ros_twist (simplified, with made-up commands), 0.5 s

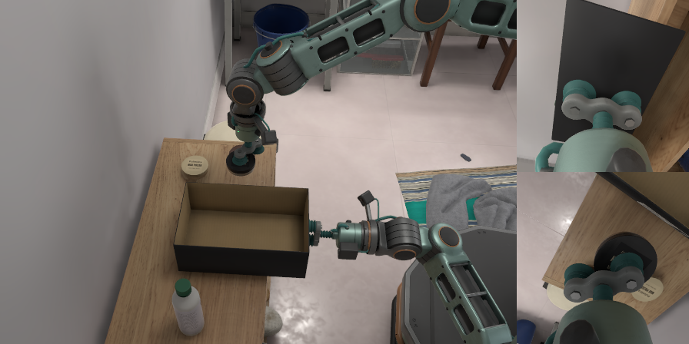R 689 -37 652, 0 1 -100, 57 82 1, 0. L 539 95 593, 99 16 2, 2 0 -100, 0. Camera 513 673 1419, 14 -65 -75, -98 -21 0

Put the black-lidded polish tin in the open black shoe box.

right_twist: {linear: {x: -0.155, y: 0.124, z: 0.075}, angular: {x: 0.00, y: 0.00, z: 0.00}}
right_gripper: {position: 0.000}
left_twist: {linear: {x: -0.137, y: -0.032, z: -0.001}, angular: {x: 0.00, y: 0.00, z: -0.02}}
left_gripper: {position: 0.000}
